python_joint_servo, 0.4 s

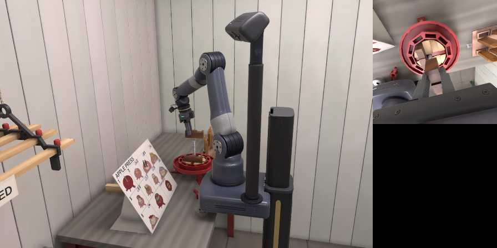R joints 43 22 95 -8 72 -41, 307 -268 243, -20 0 -98, 2 -100 -1, 24. Torso joints 577. Base. Camera -123 1315 817, 26 -92 -31, -96 -26 -3
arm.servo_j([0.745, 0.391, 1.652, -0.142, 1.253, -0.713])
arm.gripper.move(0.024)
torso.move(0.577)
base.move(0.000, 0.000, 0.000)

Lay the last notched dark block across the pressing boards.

arm.servo_j([0.766, 0.559, 1.713, -0.170, 1.024, -0.655])
arm.gripper.move(0.012)
